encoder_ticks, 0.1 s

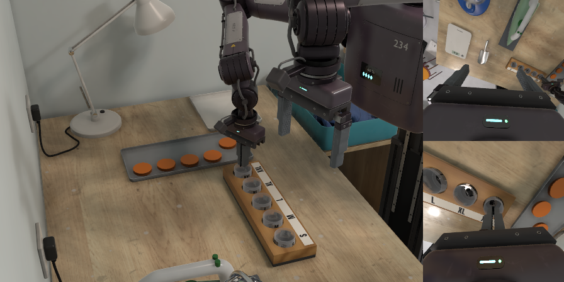R joints 76 77 -98 130 -74 -17 130, 312 -287 879, 0 0 -100, 19 -98 0, 4. L joints 145 6 -146 64 -85 67 122, 557 178 1270, 0 0 -100, 0 -100 0, 110. Torso joints 764. Base. Camera 1148 723 1774, -49 -68 -53, -81 59 -1
2907,2927,929,3527,1202,1853,3522,4,3693,2113,387,2771,1082,2807,3432,110,764,0,0,2048

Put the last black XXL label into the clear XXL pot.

2914,2923,909,3520,1216,1847,3516,0,3692,2115,388,2772,1083,2805,3433,110,765,0,0,2048
